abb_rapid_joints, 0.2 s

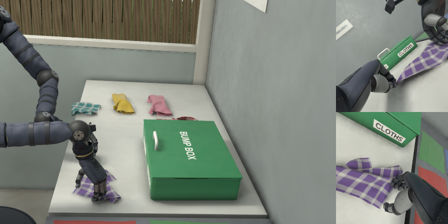R joints 36 42 -35 75 44 -77 25, 567 -369 27, -36 7 -93, 91 -18 -37, 52, tips 15 13 124, 21 80 125, 4 80 126, -13 81 121, -27 82 109. L joints 42 -3 -89 75 -29 -72 93, 544 -147 38, 54 -7 -84, -83 11 -55, 0, tips 12 -40 125, 17 -51 126, 4 -49 125, -13 -47 122, -27 -49 109. Torso joints 748. Base. Camera 773 -1542 832, 3 92 -39, 100 0 8
T_ROB_R: MoveAbsJ [36.4,41.6,-34.6,74.5,44.5,-77.1,25.4], vmax, fine, tool0;
T_ROB_R: g_MoveTo 51.7;
T_ROB_R: Set_thumb [15.1,13.4,124.4];
T_ROB_R: Set_index [21.3,80.2,125.2];
T_ROB_R: Set_middle [4.2,80.0,125.5];
T_ROB_R: Set_ring [-12.6,80.8,121.4];
T_ROB_R: Set_little [-27.3,82.4,109.5];
T_ROB_L: MoveAbsJ [42.5,-2.5,-89.1,74.9,-28.7,-71.6,92.6], vmax, fine, tool0;
T_ROB_L: g_MoveTo 0.0;
T_ROB_L: Set_thumb [12.1,-40.1,125.2];
T_ROB_L: Set_index [17.3,-51.4,125.6];
T_ROB_L: Set_middle [4.4,-48.5,125.0];
T_ROB_L: Set_ring [-12.7,-47.0,121.7];
T_ROB_L: Set_little [-27.4,-48.7,109.4];
Set_torso [747.6];
Set_base [0.0,0.0,0.0];

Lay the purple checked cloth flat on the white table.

T_ROB_R: MoveAbsJ [36.0,41.6,-34.6,75.0,43.8,-76.8,26.4], vmax, fine, tool0;
T_ROB_R: g_MoveTo 53.3;
T_ROB_R: Set_thumb [15.2,13.7,124.3];
T_ROB_R: Set_index [21.8,83.8,125.4];
T_ROB_R: Set_middle [4.2,80.8,125.6];
T_ROB_R: Set_ring [-12.6,81.3,121.4];
T_ROB_R: Set_little [-27.3,82.6,109.5];
T_ROB_L: MoveAbsJ [42.5,-2.6,-89.1,74.8,-28.7,-71.6,92.6], vmax, fine, tool0;
T_ROB_L: Set_thumb [17.1,-65.7,114.8];
T_ROB_L: Set_index [19.3,-36.0,119.8];
T_ROB_L: Set_middle [4.7,-43.5,122.5];
T_ROB_L: Set_little [-27.5,-48.6,109.4];
